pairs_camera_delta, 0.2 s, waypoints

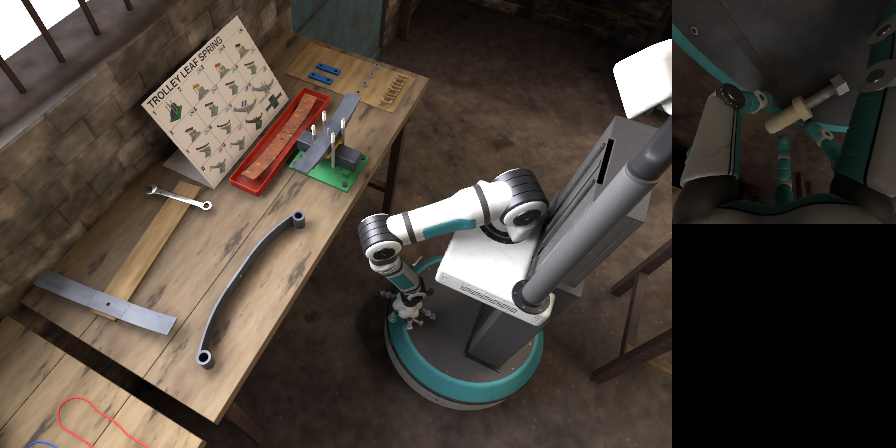R 255 344 1725, -2 52 85, -44 76 -48, 55, tips 0 -35 147, 113 -37 129, 21 28 147, -21 29 147, -113 -37 129. Base. Camera 1923, 0 -53 -85

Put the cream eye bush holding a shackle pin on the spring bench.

position x=+0 y=-1 z=+0 grip=-10 thumb thumb_x=+0 thumb_y=+6 thumb_z=+0 index index_x=+1 index_y=+0 index_z=-1 middle middle_x=-3 middle_y=-4 middle_z=+0 ring ring_x=+3 ring_y=-4 ring_z=+0 little little_x=+0 little_y=+0 little_z=+0 | base forward=+1 left=+0 turn_left=+0.0
